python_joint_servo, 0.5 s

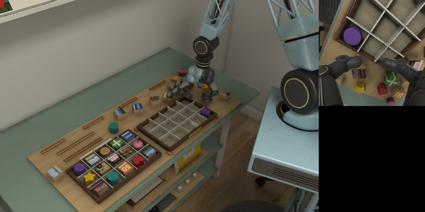R joints 39 37 9 132 -21 11 -23, 466 -241 75, 4 1 -100, 98 19 4, 43, tips 0 -34 158, 30 125 157, 0 32 160, -30 122 160. Torso joints 558. Base. Camera 170 917 987, 30 -72 -63, -92 -40 2
arm.servo_j([0.687, 0.638, 0.154, 2.308, -0.365, 0.184, -0.402])
arm.gripper.move(0.043)
arm.move_thumb(0.000, -0.034, 0.158)
arm.move_index(0.030, 0.125, 0.157)
arm.move_middle(0.000, 0.032, 0.160)
arm.move_ring(-0.030, 0.122, 0.160)
torso.move(0.558)
base.move(0.000, 0.000, 0.000)

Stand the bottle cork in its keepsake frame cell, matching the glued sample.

arm.servo_j([0.575, 0.738, 0.045, 2.004, -0.079, 0.361, 0.005])
arm.move_index(0.030, 0.124, 0.157)
arm.move_middle(0.000, 0.033, 0.160)
arm.move_ring(-0.030, 0.124, 0.157)
